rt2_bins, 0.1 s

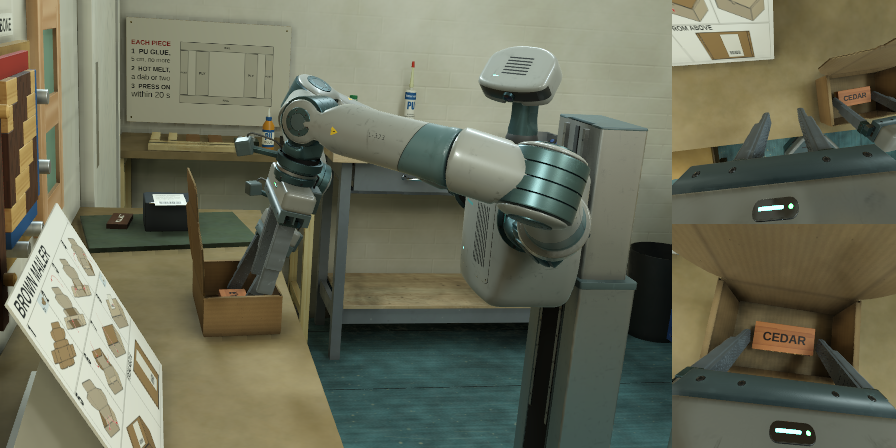R 619 139 33, 45 5 -89, 11 -99 0, 123. L 594 381 154, 23 -14 -96, 10 -98 17, 50. Base. Camera 674 1583 551, -15 -96 -25, -99 14 6

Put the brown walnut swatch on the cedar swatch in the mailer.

0 128 124 144 128 128 128 10 128 128 128 128 128 128 155 128 128 128
